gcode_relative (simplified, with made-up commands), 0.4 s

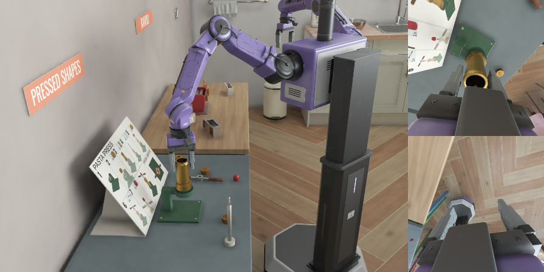R 623 -387 377, 0 0 -100, 0 -100 0, 94. L 69 707 197, 0 0 -100, -44 -90 0, 56. Base. Camera -981 1351 873, 74 -53 -42, -59 -80 -4

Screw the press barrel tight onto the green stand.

T2 G91 G1 X-0.1 Y0.2 Z-0.3 A0.1 B0.1 C45.4 S55.6
